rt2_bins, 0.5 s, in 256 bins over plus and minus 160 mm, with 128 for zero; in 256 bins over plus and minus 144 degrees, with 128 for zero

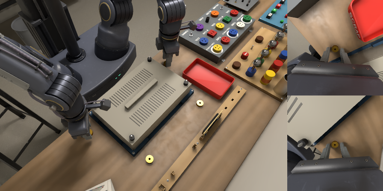R 333 -208 24, 0 0 -100, 81 -58 0, 33. L 335 202 23, 0 0 -100, 81 -58 0, 34. Base. Camera 664 -270 639, -39 39 -84, 74 67 -3

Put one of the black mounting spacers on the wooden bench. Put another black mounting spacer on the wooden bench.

0 120 147 187 128 128 116 194 119 109 187 128 128 116 193 128 128 128
